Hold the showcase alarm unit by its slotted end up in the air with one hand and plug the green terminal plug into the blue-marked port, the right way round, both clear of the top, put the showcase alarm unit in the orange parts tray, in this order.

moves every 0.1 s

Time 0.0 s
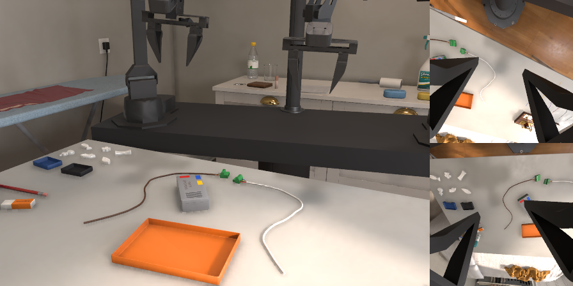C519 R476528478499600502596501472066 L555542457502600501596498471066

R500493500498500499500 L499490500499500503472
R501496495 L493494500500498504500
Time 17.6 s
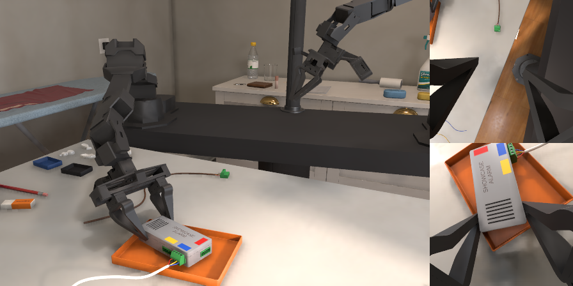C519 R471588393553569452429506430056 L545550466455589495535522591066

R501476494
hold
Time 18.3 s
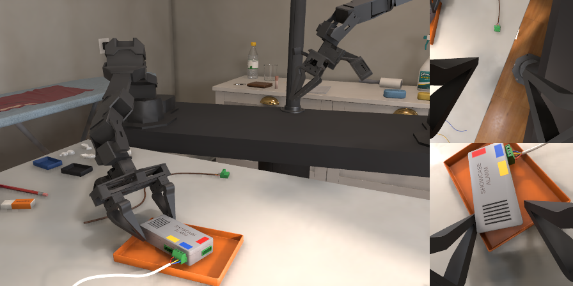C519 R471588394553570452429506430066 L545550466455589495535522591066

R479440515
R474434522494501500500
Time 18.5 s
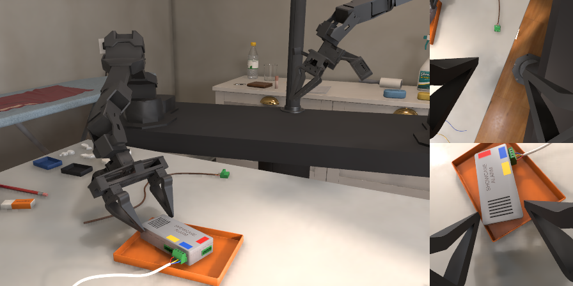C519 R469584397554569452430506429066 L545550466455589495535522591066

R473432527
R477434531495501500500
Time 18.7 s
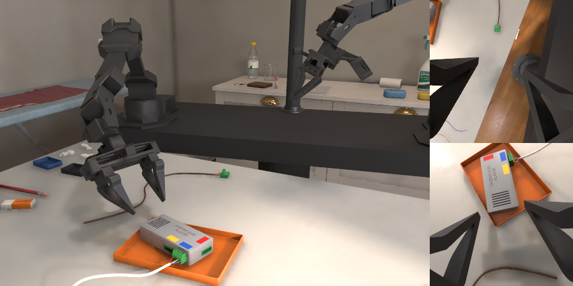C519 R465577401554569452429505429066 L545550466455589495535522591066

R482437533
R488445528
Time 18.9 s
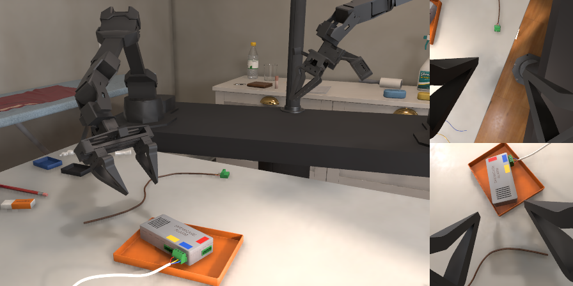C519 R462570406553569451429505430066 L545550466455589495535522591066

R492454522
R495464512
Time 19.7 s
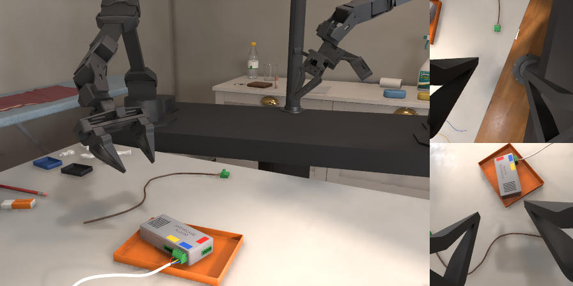C519 R461565413554569452430506429066 L545550466455589495535522591066

hold
hold
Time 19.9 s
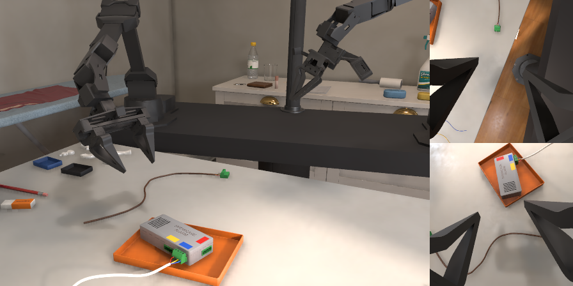C519 R461565413554569452430506429066 L545550466455589495535522591066

hold
hold
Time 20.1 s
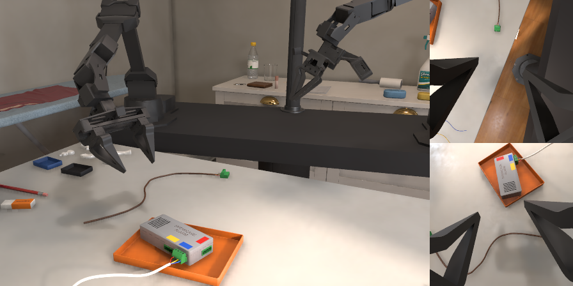C519 R461565413554569452430506429066 L545550466455589495535522591066

hold
hold
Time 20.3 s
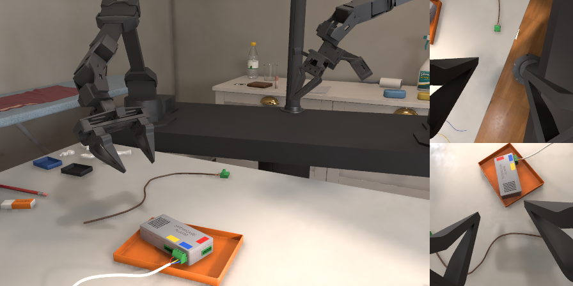C519 R461565413554569452430506429066 L545550466455589495535522591066

done
